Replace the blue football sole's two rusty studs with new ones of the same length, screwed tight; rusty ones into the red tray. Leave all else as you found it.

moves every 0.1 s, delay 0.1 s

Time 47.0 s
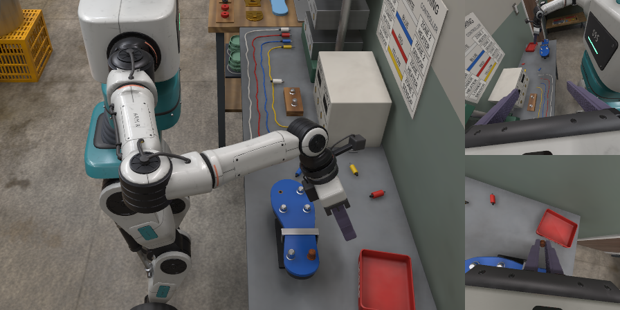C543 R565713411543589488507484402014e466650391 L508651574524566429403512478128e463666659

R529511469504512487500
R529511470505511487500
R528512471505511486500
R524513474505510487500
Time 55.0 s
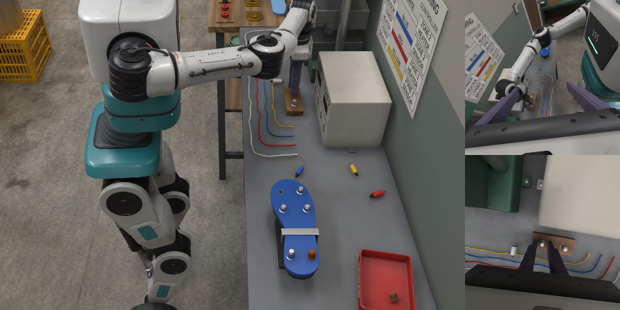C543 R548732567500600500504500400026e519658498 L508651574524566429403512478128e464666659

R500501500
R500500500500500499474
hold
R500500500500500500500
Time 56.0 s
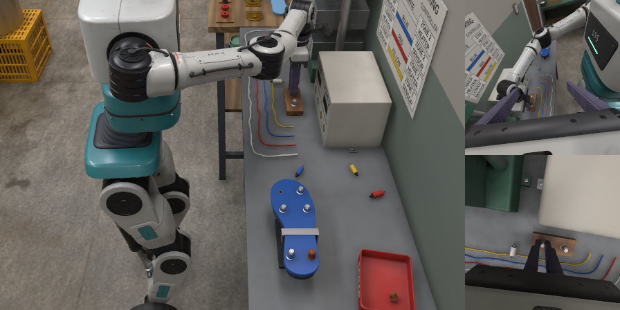C543 R548733567500600499504499400014e519659498 L508651574524566429403512478128e464666659

R500491498500499500500
R499483489500494500500
R497476479500490500500
R495474466500486501500
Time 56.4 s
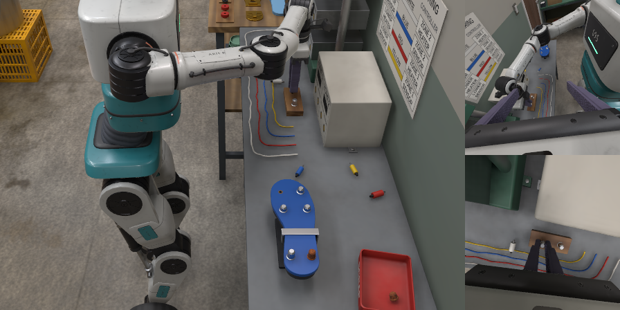C543 R547728564501600500510500400014e521657495 L508651574524566428403511478128e464666659

R493477456500482501500
R492481450500480501500
R492483448499481501500
R492485448499481501500
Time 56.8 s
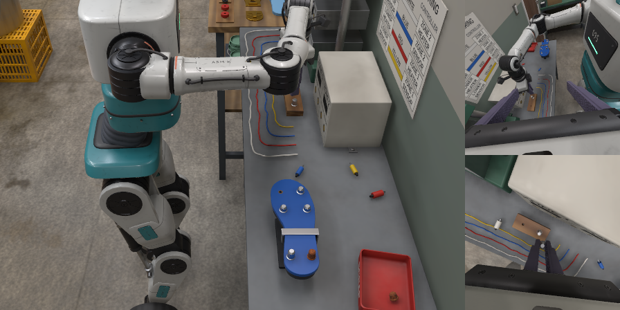C543 R545718545501600501536500407014e526652474 L508651574524566428403511478128e463666659

R492487448499480501500
R492489447499480501500
R491490446499481501500
R491490446499481501500
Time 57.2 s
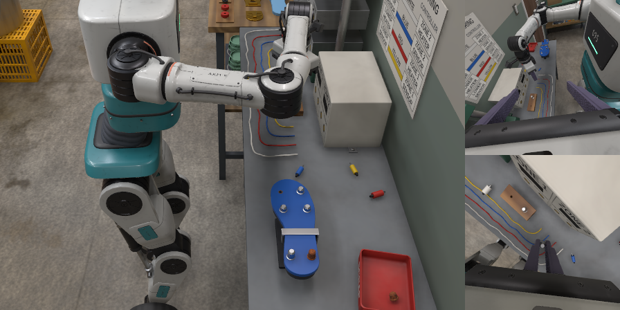C543 R541712522501600501561500421014e525649451 L508651574524566428403511478128e463666659

R492490446499480501500
R492491446499480501500
R492492447499481501500
R492493447499481501500
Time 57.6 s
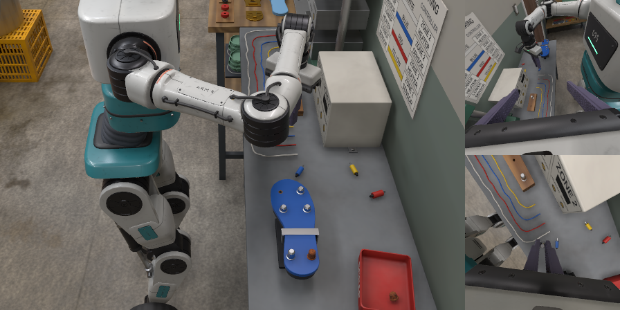C543 R537708499501600501582500442014e517648429 L508651574524566428403511478128e463666659

R492493446499481501500
R492493446499481501500
R492494446499480501500
R492496446499480500500
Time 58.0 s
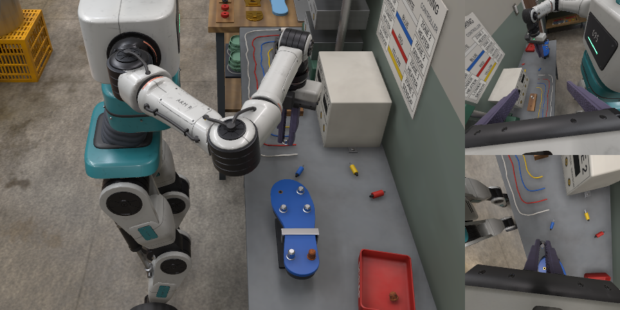C543 R534705475500600500595500468014e502648410 L508651574524566428403511478128e463666659

R492497448499481500500
R493501454499483501500
R494505462499486501500
R496508475499491500500
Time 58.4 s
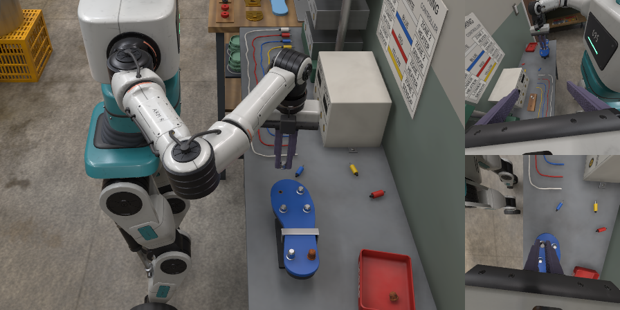C543 R530705454500600500600500495014e484649398 L507650574524566428403512478128e463666659

R499507489
R500504497500499500500
hold
hold
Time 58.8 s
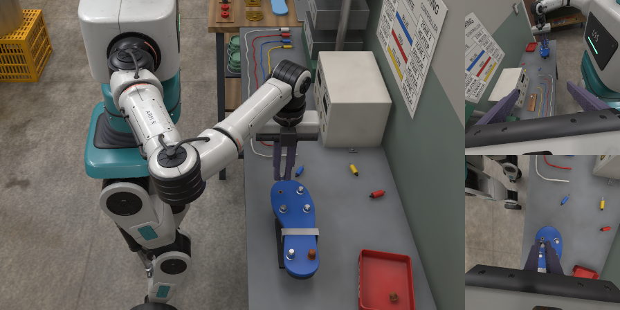C543 R529707449500600500600500501014e478649395 L508651574524566429403511478128e464666659

R500500500
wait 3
R500504500
R500508500
R500513500
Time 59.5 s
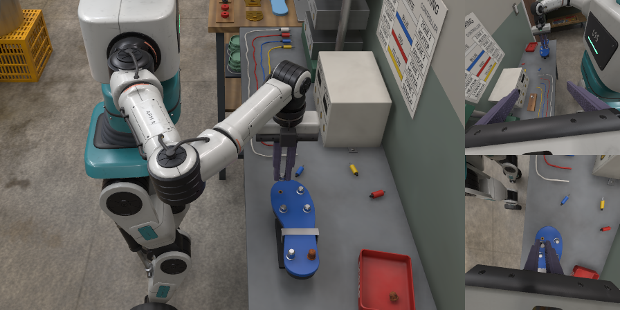C543 R529708449500600500600500500014e478650395 L507651574524566429403512478128e464666659

R500516501
R500516500
R500513500
R500511500
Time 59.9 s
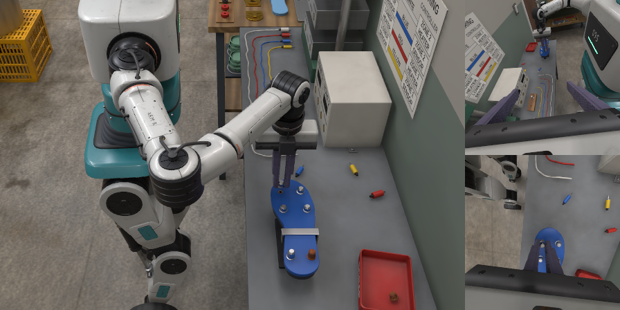C543 R529714449500600500600500500014e478651395 L508651574524566429403512478128e464666659

R500508500
R500505500
R500503500
R500502500
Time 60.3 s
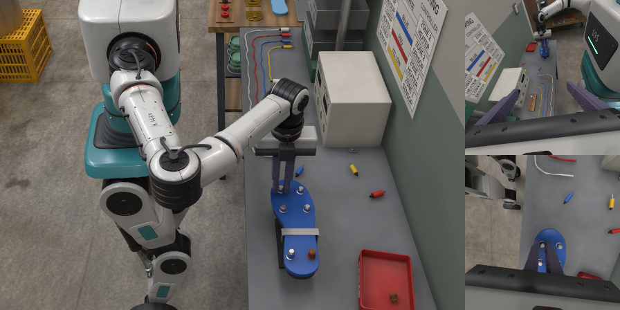C543 R530718449500600500600500500014e478652395 L508651574524566429403512478128e464666659

hold
hold
R500502500500522500500e501497500
R500502500500545500500
R500502500500553500500
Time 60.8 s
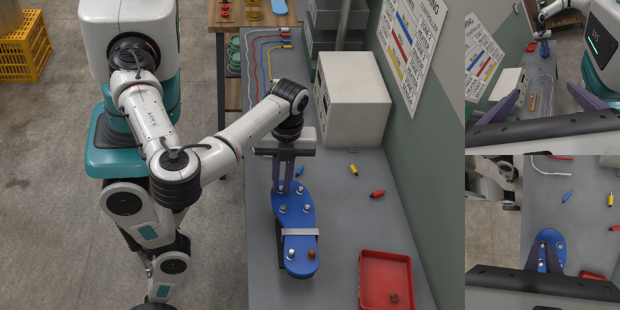C543 R530718449501600500599499488014e478651395 L507651574524566429403511478128e463666659

R500502500500554500500
R499502500500554500500
R499502500500554500500
R499502501500554500500
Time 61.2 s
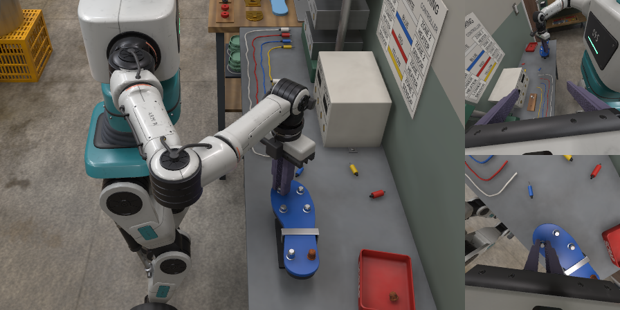C543 R530718449500600500560499420014e478651395 L507651574524566429403512478128e463666659

R499501501500554500500
R499501501500553500500e500498499
R499501501500553500500
R499501501501554500500
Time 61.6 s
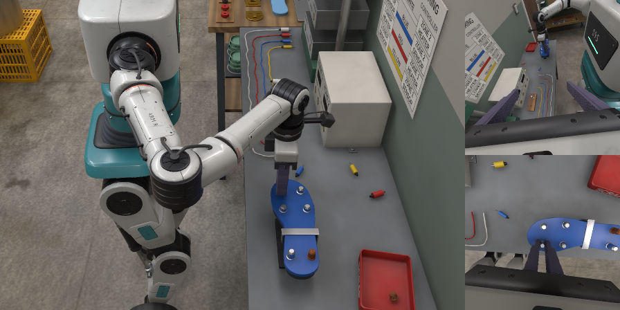C543 R530718449500600499484499401014e478651395 L508651574524566429403512478128e463666659

R499501501501554500500
R499501501500554500500
R499501502500554500500
R499501502501554500500e501498500
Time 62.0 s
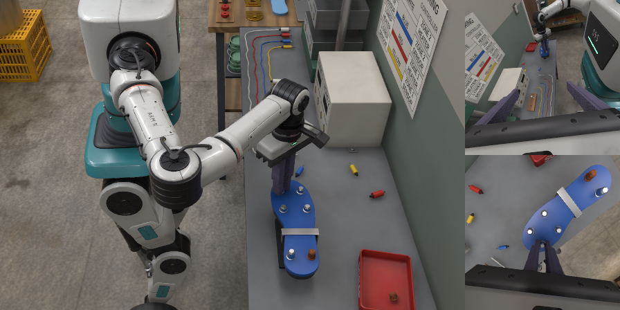C543 R530718449500600499418500443014e478652395 L507651574524566429403512478128e463666659

R500501502501554500500
R500501502501554500500
R500501502500550499500
R500499502500531499500
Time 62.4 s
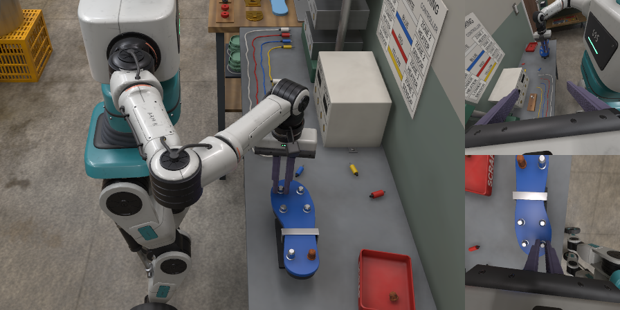C543 R529718449500600499402500520014e478651395 L507650574524566429403512478128e464666659

R500498502501511500500
hold
hold
R500499501
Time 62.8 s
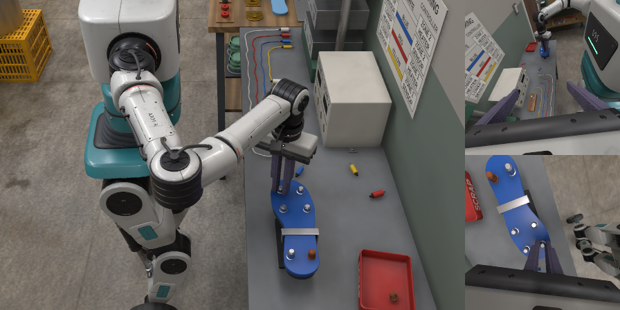C543 R529718449500600499411500546014e478652395 L508651574524566429403512478128e464666659

R500500501501500500511
hold
hold
hold
hold
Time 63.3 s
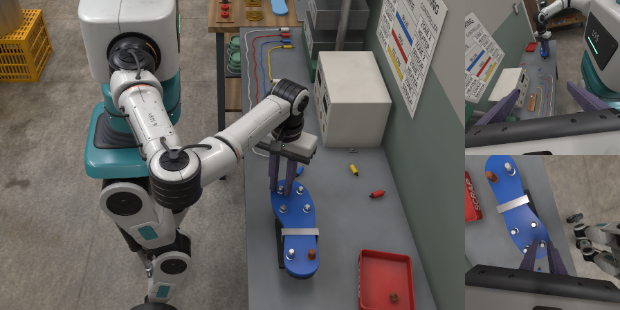C543 R529718449500600500411500547025e478652395 L508651574524566429403512478128e464666659

hold
R500500500500477500500
R500500500500453500500
R500501500500445500500e501498500
R500500500500445500500
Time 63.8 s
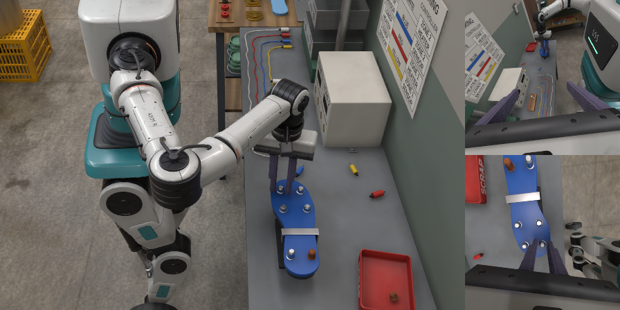C543 R529718449500600500401500514025e478652395 L507651574524566429403512478128e464666659

R501500500500444500500
R500500500500444500500
R500500500500445499500
R500500499500445499500
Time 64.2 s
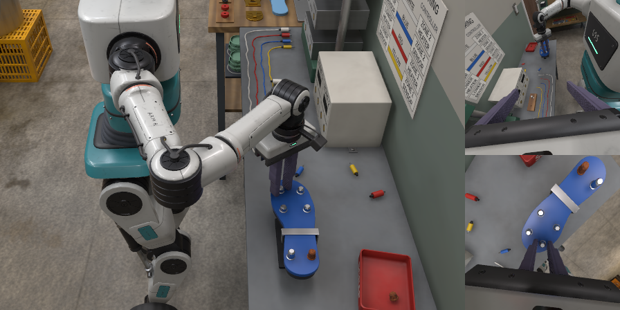C543 R529718449500600500423500436025e478651395 L508651574524566429403512478128e463666659

R500500499500444500500
R500500500500444500500e501497500
R500500501500445500500
R500500500500445500500
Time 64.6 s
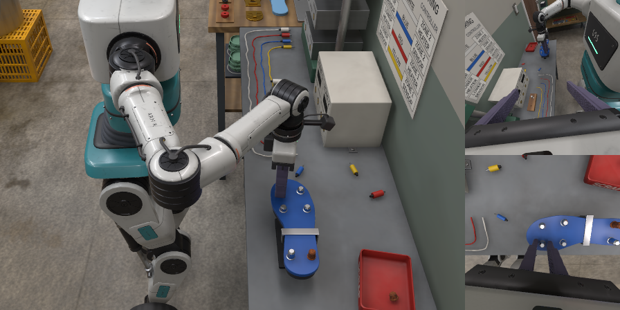C543 R529718449500600500496500400025e477651395 L508651574524566429403511478128e463666659

R500500500500444500500
R500500500500444500500
R500500500499445500500
R500500500500445500500
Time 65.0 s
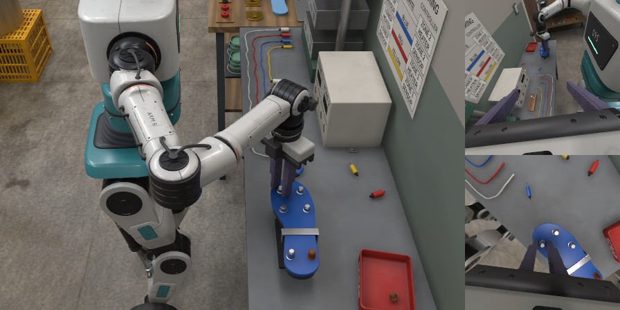C543 R530718449500600500572500431025e477651395 L508651574524566429403512478128e463666659

R500500500500444501500e501497499
R500500500500445500500
R500500500500445500500
R500500500500444500500
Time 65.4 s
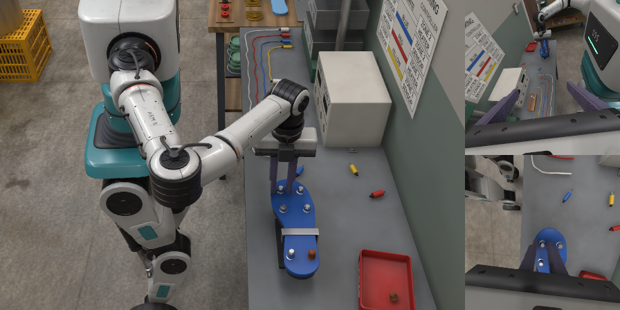C543 R530718449500600500600500507025e478651395 L508651574524566429403512478128e463666659

R500500500500444500500
R500500500500445500500
R500500500499445500500
R500500500499445500500
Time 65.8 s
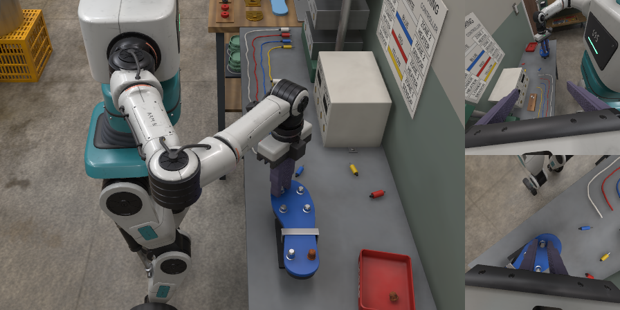C543 R529718449500600500562500579025e477651394 L508651574524566429403512478128e464666659

R500500500500444501500e501497499
R500500500500444501500
R501500500500445500500
R500500500500449500500
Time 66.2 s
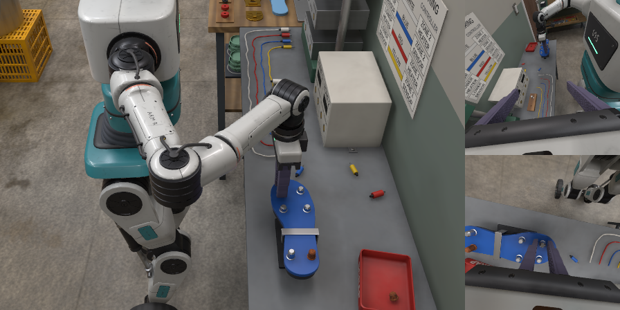C543 R530718449500600500483500599025e478651395 L508651574524566429403512478128e464666659

R500500500500468500500
R500500500500488500500
hold
R500500500500500500475
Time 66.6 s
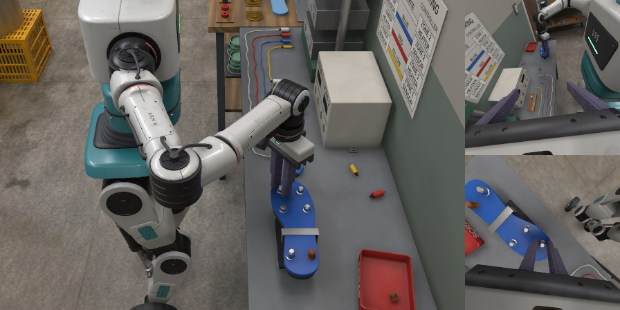C543 R530718449500600500438500578025e478651395 L507651574524566429403512478128e464666659

hold
hold
hold
hold
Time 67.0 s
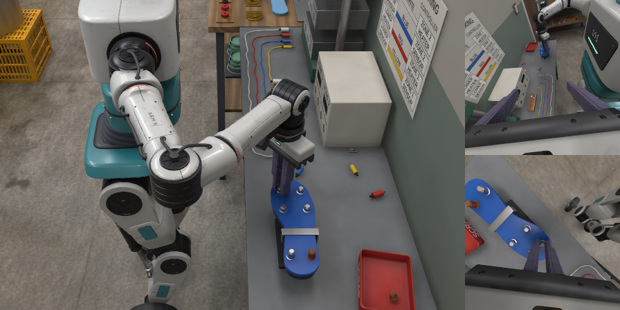C543 R530718449500600500438500578014e478651395 L508651574524566429403512478128e464666659

hold
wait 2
R500500500500524500500
R500500500500547500500
R500500500500555500500
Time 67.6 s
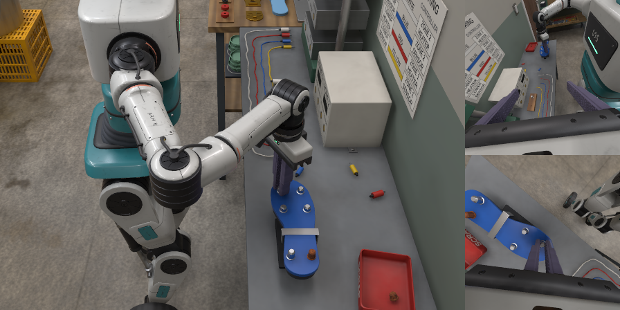C543 R530718449500600500459500591013e478651395 L508651574524566429403512478128e464666659

R500500500500555500500e501498500
R499500500500555500500
R499500500500556500500
R500500500500556500500
